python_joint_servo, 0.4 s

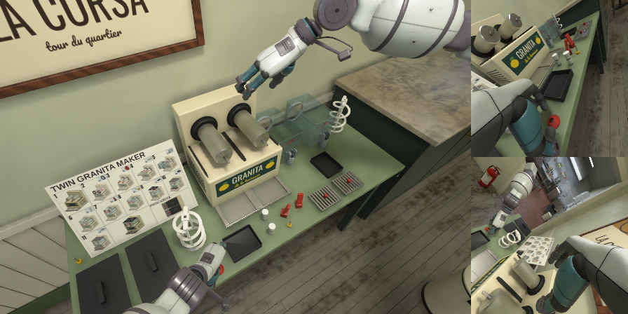R joints 135 44 -94 93 116 -50 -55, 810 -66 486, 45 9 -89, -5 100 8, 82, tips 21 7 153, 30 109 154, 6 109 154. L joints 108 69 -117 120 48 -25 27, 571 238 21, 2 -2 -100, -71 71 -2, 25, tips 24 -27 133, 25 -90 135, 8 -54 93. Torso joints 433. Base. Camera 325 286 869, 58 -31 -75, -50 -87 -2
right.servo_j([2.350, 0.760, -1.636, 1.629, 2.031, -0.879, -0.965])
right.gripper.move(0.082)
right.move_thumb(0.021, 0.007, 0.153)
right.move_index(0.030, 0.109, 0.154)
right.move_middle(0.006, 0.109, 0.154)
left.servo_j([1.878, 1.199, -2.034, 2.093, 0.837, -0.438, 0.479])
left.gripper.move(0.025)
left.move_thumb(0.024, -0.027, 0.133)
left.move_index(0.025, -0.090, 0.135)
left.move_middle(0.008, -0.054, 0.093)
torso.move(0.433)
base.move(0.000, 0.000, 0.000)

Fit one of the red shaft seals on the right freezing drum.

right.gripper.move(0.083)
right.move_thumb(0.022, 0.007, 0.153)
left.servo_j([1.820, 1.180, -2.014, 2.060, 0.780, -0.415, 0.511])
left.gripper.move(0.026)
left.move_thumb(0.024, -0.026, 0.133)
left.move_index(0.024, -0.090, 0.135)
